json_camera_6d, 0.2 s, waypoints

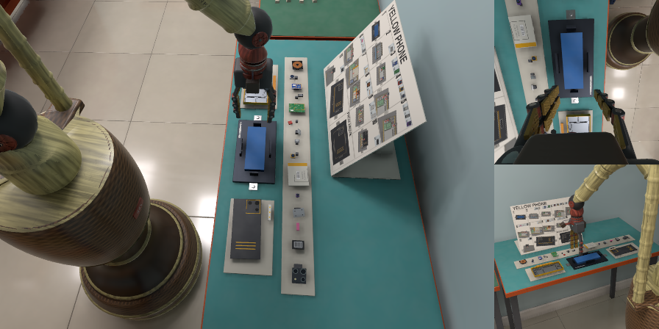R 20 -147 935, 3 51 86, -100 -4 5, 76. Base. Camera 835, -3 -50 -86
{"arm": {"position": [0.020, -0.147, 0.935], "rotation": [-0.061, 0.861, -0.505, -0.998, -0.040, 0.053], "gripper": 0.076}, "base": [0.000, 0.000, 0.000]}

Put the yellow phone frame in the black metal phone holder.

{"arm": {"position": [0.024, -0.201, 0.966], "rotation": [-0.061, 0.865, -0.498, -0.998, -0.039, 0.055], "gripper": 0.088}, "base": [0.000, 0.000, 0.000]}
